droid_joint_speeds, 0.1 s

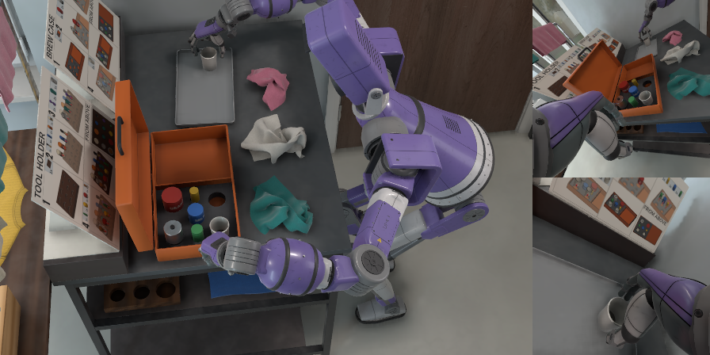R joints 131 88 -90 106 -113 65 -137, 523 -461 844, 0 0 -100, 94 -34 0, 65, tips 15 6 124, 24 87 125, 7 87 125, -10 41 66. L joints 139 68 -75 74 116 -92 -46, 538 374 982, 0 0 -100, -50 87 0, 32, tips 15 -23 124, 21 -70 126, 4 -70 125, -12 -70 122. Torso joints 248. Base. Camera 523 1233 2507, -6 -58 -81, -99 12 -2

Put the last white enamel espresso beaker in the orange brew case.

[0.00, 0.00, 0.00, 0.00, 0.00, 0.00, 0.00, 0.39, 0.000, 0.030, 0.000, 0.000, -0.026, 0.000, 0.000, -0.026, 0.000, 0.000, 0.000, 0.000, 0.00, 0.00, 0.00, 0.00, 0.00, 0.00, 0.00, 0.67, 0.000, 0.000, 0.000, 0.000, 0.000, 0.000, 0.000, 0.000, 0.000, 0.000, 0.000, 0.000, 0.000, 0.000, 0.000, 0.00]
